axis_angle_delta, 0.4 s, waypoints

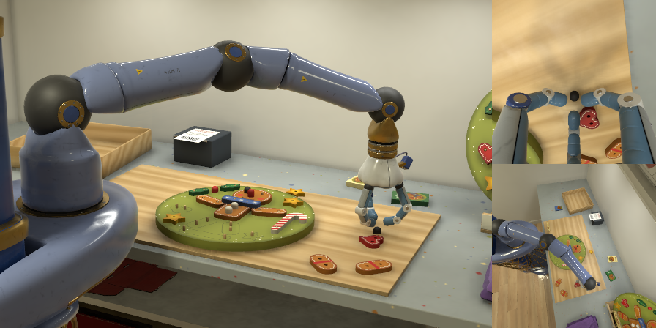R 520 -440 30, 0 0 -100, -76 -65 0, 23, tips 0 -20 133, 17 10 133, -17 10 133. Base. Camera -1009 -859 650, 86 41 -30, 43 -90 2

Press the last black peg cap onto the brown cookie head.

position: 0.0 -0.1 -2.0; rotation: -0.63 -0.06 0.78 0.7; thumb: 0.0 0.0 0.0; index: -0.1 -0.1 0.0; middle: 0.0 0.0 0.0
base: 0.0 0.0 0.0
